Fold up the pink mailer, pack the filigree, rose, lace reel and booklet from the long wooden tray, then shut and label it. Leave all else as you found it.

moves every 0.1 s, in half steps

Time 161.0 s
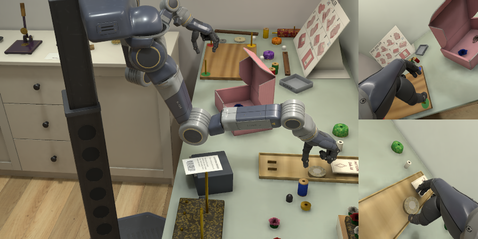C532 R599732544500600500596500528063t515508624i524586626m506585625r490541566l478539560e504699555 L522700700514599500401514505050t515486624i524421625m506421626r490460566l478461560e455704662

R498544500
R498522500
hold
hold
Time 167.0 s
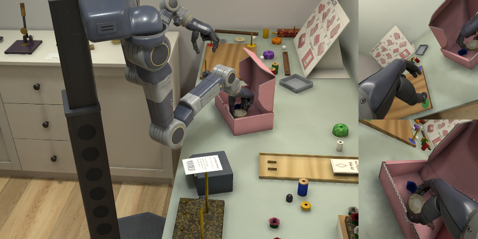C532 R549737636500600500569500573057t515511625i524583625m506583626r490542558l478541553e482705559 L522700701514599499401514505050t515486624i524421625m506421626r490460566l478461560e455704662

Rr500499504l501498504
Rr500501504l500500503
Rr500500502l500500502
R498494498r500500502l500500502
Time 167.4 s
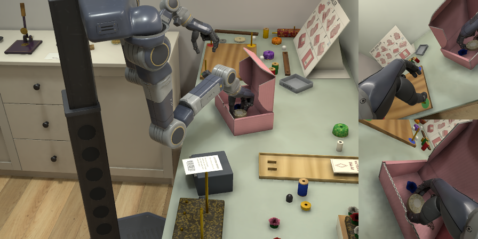C532 R549737636500600500569500573057t515511625i524583625m506583626r490541564l478540558e482705559 L522700701514599499401514505050t515486624i524421625m506421626r490460566l478461560e455704662

R498468498
R497438496r500499501
R485414490r500499501
R473408478t500496500i500504500m500504500
